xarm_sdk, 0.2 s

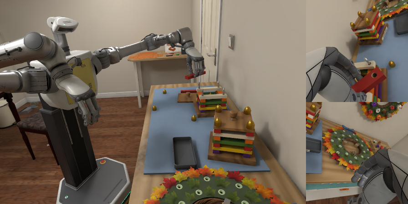R 544 -341 260, 0 0 -100, 98 -17 0, 30, tips 15 28 134, 25 73 135, 7 74 135, -11 74 132. L 690 323 216, -1 -1 -100, -85 52 0, 19, tips 16 -33 134, 25 -68 135, 6 -68 135, -12 -66 131. Base. Camera 1020 -729 558, -46 78 -42, 88 47 -8
right.set_servo_cartesian([544.3, -341.1, 260.0, 179.9, 0.2, 79.9])
right.set_gripper_position(243)
right.move_thumb(14.8, 27.6, 133.8)
right.move_index(24.9, 73.3, 135.5)
right.move_middle(6.6, 73.6, 135.5)
right.move_ring(-11.4, 74.3, 131.6)
left.set_servo_cartesian([689.9, 323.2, 216.4, 180.0, -0.5, -121.3])
left.set_gripper_position(157)
left.move_thumb(15.7, -32.7, 133.7)
left.move_index(24.9, -68.4, 135.2)
left.move_middle(6.4, -67.8, 134.9)
left.move_ring(-11.7, -66.2, 131.1)
base.move(0.0, 0.0, 0.0)

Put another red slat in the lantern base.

right.set_servo_cartesian([544.1, -341.0, 260.2, 179.9, 0.2, 80.0])
right.set_gripper_position(246)
right.move_thumb(14.7, 27.7, 133.8)
right.move_index(24.9, 73.2, 135.5)
left.set_servo_cartesian([711.5, 323.1, 217.4, 180.0, 0.2, -111.8])
left.set_gripper_position(33)
left.move_thumb(14.7, -51.8, 127.7)
left.move_index(23.6, -57.6, 132.0)
left.move_middle(5.8, -63.2, 133.6)
left.move_ring(-11.6, -62.4, 129.6)
base.move(0.0, -0.1, 0.0)
